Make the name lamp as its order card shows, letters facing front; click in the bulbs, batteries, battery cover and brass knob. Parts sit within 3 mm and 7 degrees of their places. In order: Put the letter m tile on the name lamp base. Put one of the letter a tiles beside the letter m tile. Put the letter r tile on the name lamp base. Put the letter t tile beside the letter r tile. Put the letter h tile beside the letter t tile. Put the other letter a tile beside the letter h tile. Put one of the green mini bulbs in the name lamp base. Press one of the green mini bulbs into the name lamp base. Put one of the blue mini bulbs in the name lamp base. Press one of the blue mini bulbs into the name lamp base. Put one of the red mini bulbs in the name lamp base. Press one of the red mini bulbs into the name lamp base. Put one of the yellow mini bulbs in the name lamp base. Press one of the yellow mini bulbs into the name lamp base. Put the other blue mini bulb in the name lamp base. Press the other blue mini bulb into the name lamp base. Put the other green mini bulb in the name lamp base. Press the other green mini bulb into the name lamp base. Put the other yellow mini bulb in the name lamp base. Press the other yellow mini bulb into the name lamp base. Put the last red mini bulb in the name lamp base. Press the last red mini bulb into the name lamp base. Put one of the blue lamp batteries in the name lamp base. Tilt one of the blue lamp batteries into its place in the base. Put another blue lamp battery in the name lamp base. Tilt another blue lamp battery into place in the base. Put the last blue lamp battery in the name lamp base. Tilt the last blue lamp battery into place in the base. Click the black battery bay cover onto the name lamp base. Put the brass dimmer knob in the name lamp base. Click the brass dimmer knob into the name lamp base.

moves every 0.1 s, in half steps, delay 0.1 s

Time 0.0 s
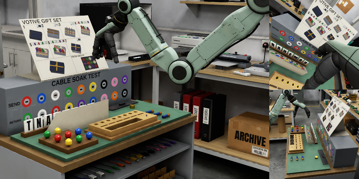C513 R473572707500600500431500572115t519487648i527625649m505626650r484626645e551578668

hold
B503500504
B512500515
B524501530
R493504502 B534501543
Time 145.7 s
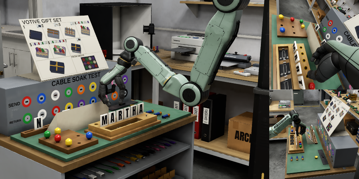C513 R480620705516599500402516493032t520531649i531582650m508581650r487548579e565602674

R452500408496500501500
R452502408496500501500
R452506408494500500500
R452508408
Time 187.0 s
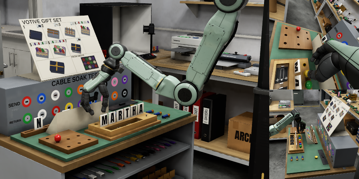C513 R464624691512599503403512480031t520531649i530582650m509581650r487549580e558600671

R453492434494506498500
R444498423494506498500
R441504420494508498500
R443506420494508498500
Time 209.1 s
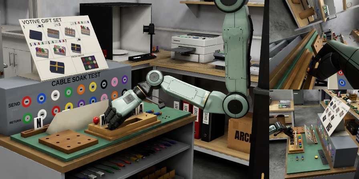C513 R482639676454582534436495424004t518539648i521573650m508553590r487548580e603607652

R502508499
R503498497i500501501
R503490497
R503484497t504499500
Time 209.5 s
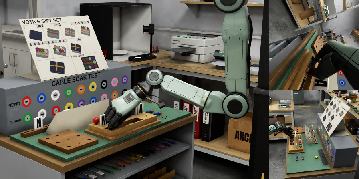C513 R483638676455583534436496424005t519539649i521573650m508553590r487548580e603607652

R502488499t502500500
Rt499500500
Rt498501500
hold
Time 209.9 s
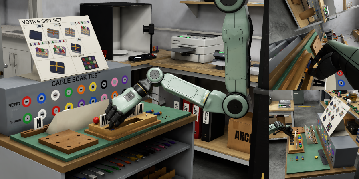C513 R483636676455583534436496423006t521538649i521574651m508553590r487548580e603607652

R500496500t499500499
R501478502t499496499i499503499
R506460508t500492500i499507500
R516452524501500498500t500490500i499510499
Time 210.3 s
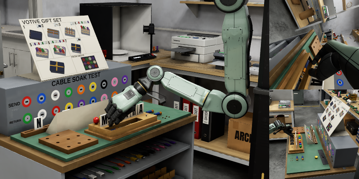C513 R483633676455583534436496423008t519537648i521575650m508553590r487548580e603607652

R529454544t500489500i499511500
R541462565499500496500t500489500i499511500
R552472578497500495500t500489500i499511500
R558482586497500495500t500489500i500510500
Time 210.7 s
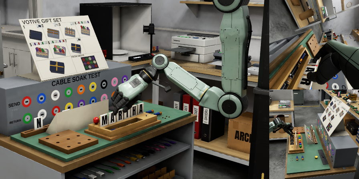C513 R491624687456584533436497423028t519523649i520589650m508553590r487548580e600607652

R559488589497502495500t500493500
R560490587500502494500
R559492589500502494500
R559494589500502494500
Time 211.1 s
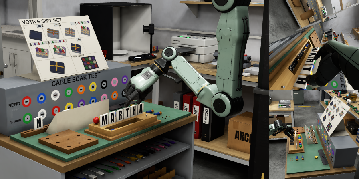C513 R504621706458585532436497423040t519515649i520597650m508553590r487548580e594607654

R559496589500502494500
R560498587498502493500
R560502587498502493500
R558510586
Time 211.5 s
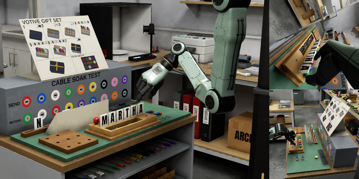C513 R517620725461587531435498424041t519515649i520597650m508553590r487548580e589607663

R554520583500502494500
R548530575
R543542565499500496500
R532554547499500496500
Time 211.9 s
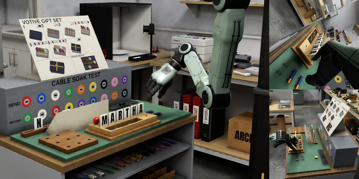C513 R529625743464588530435499424041t519515649i520597650m508553590r487548580e587606674

R520560529
R511554514501502496500
R503540503
R500520500
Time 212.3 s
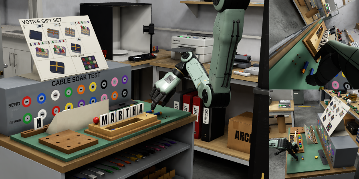C513 R533636748465589530435500424041t519515649i520597650m508553590r487548580e588605677

hold
hold
hold
R500514500
R499526498500502500500
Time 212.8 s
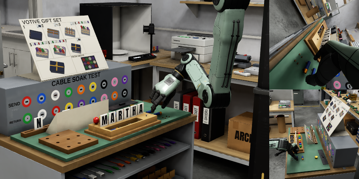C513 R533639749466589530434500425041t519515649i520597650m508553590r487548580e588605676

R499528498
R500522500500502500500
R501514498
hold
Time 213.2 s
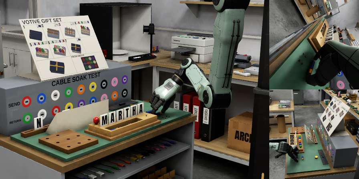C513 R533645748466589530433500426041t519515649i520597650m508553590r487548580e588606675

hold
Ri500501500
Rt501504500i500498500
Rt500507500i500495500
Rt500506500
Ri500495500
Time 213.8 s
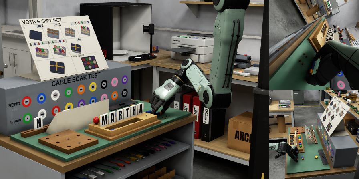C513 R533645748466589530433500426036t519519649i519594650m508553590r487548580e588606674

Rt501504500i500495500
Ri500495500
Rt501504500i500494500
Rt500504500i500494500
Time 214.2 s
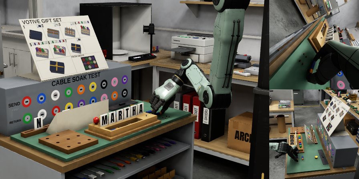C513 R533645748466589530433500426030t519522649i519590650m508553590r487548580e588606674

Rt500504500i500494500
Rt501502499i501496499m500500499
Rt501507499i501492499m500500497r500500497
Rt502511498i502489498m500499496r500500496
R500498500i502488498m500500496
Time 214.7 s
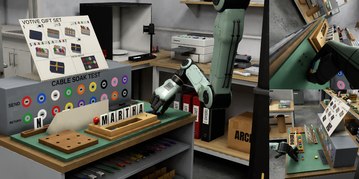C513 R533645748466589530433500426028t519523648i519588650m508553589r487548579e588606674

R500480500t501512498i502487497m500500496r500500496
R499458498m500500496
R493440489502500499500i501488498m500500496r500500497
R486428477m500500496r500501497
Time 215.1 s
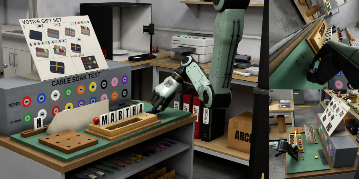C513 R533641748467589530433500426027t520523648i520587650m508553584r487548575e588606675

R477432460503500497500
R467444444505500497500m500500497r500501497
R460456432505500497500
R456468424504500495500m500501497r500501497
